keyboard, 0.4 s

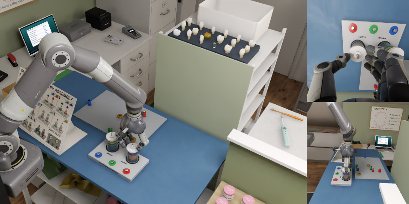R -45 1149 1104, -2 100 0, -83 -2 56, 42, tips 0 -34 176, 30 32 178, 0 32 178, -30 32 178. Base. Camera 1274, 3 63 78, 100 -4 0

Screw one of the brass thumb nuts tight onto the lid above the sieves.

> a2 r11 w4 z2
